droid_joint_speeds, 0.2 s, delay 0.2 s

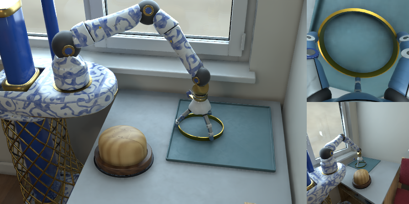R joints -29 69 -33 85 51 41 -34, 579 60 17, 1 0 -100, 99 12 1, 142, tips 0 -96 138, 83 48 137, -84 48 137. Torso joints 581. Base. Camera 663 -1321 1112, -16 80 -57, 98 18 -2

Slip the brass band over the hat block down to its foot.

[-0.06, -0.21, -0.08, 0.10, -0.11, 0.11, 0.05, 0.00, 0.000, 0.000, 0.000, 0.000, 0.000, 0.000, 0.000, 0.000, 0.000, 0.000, 0.000, 0.000, 0.00]
